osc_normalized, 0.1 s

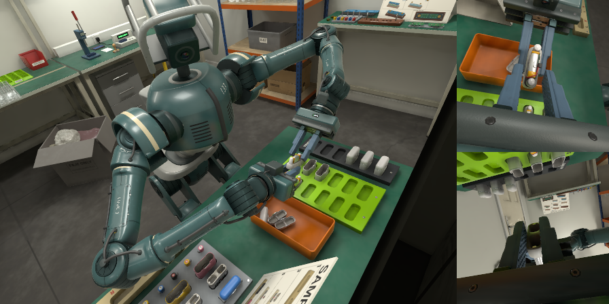R 394 8 139, 1 94 -35, -100 1 0, 17. L 394 44 168, 0 -85 -52, -100 1 -1, 26. Base. Camera 667 -430 643, -59 50 -63, 73 67 -15

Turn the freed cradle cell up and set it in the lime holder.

[0.000, 0.000, 0.000, 0.000, 0.000, 0.000, 1.00, 0.000, 0.000, 0.000, 0.000, 0.000, 0.000, 0.59, 0.000, 0.000, 0.000]
